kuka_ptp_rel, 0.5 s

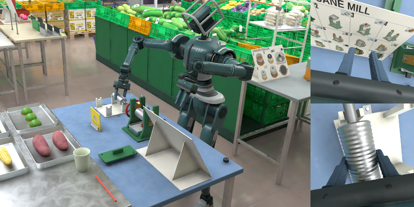R joints 90 59 -116 99 -101 43 -44, 515 -288 925, 34 18 -92, 94 -5 34, 55. L joints 106 65 -94 85 -92 77 18, 567 416 1164, 43 -1 -90, -4 -100 -1, 31. Torso joints 479. Base. Camera 1633 1635 1861, -55 -74 -40, -81 59 3

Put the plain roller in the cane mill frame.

R: PTP_REL {A1 3.72, A2 2.01, A3 2.23, A4 2.63, A5 2.70, A6 5.17, A7 -1.20}
R: GRIP(45.5)
L: PTP_REL {A1 -0.07, A2 -0.04, A3 -0.02, A4 -0.12, A5 0.02, A6 -0.07, A7 -0.07}
